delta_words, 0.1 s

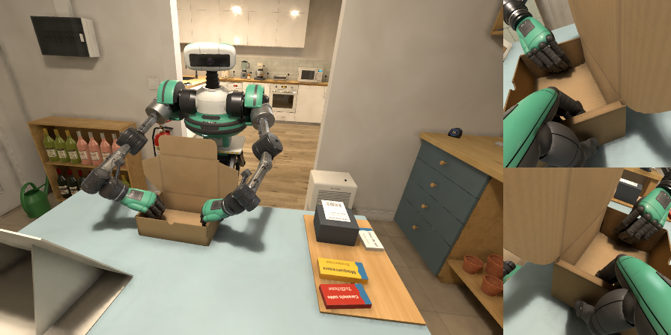R -329 513 691, 10 91 39, 100 -8 -6, 2, tips 20 41 122, 16 59 125, 4 58 123, -12 56 121, -27 55 109. L -99 508 652, 1 90 43, 99 6 -15, 6, tips 15 -37 123, 21 -57 124, 4 -59 122, -12 -58 120, -27 -60 109. Base. Camera 1341, 2 43 90, 100 -4 0

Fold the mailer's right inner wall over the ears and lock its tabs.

R down 13 away 1 tipaway 1 tipleft 1 close 2t500529484i503479492m500495498r500496499l500500500 L left 3 down 8 tipaway 1 close 6t505471486i499515493m500501499r500502499l500500500 B500500500
